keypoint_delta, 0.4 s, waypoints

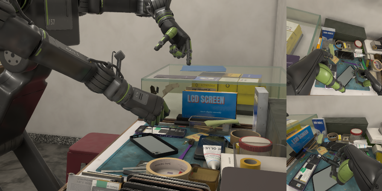R 31 258 883, 19 76 62, 95 0 -30, 3, tips 16 33 107, 19 55 109, 6 46 63, -10 43 56, -22 42 51. L 98 89 1041, -30 68 -67, -91 -42 -3, 70, tips 15 11 123, 15 -103 124, 6 -44 74, -10 -41 67, -21 -39 60. Base. Camera 349, 0 21 98, 100 1 0

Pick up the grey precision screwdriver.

R500500500504500499496500501t500508494i502486490m500500500r500500500l500500500 L493514487527513501475488499t500481502i500524501m500500499r500500499l500500499 B500500500
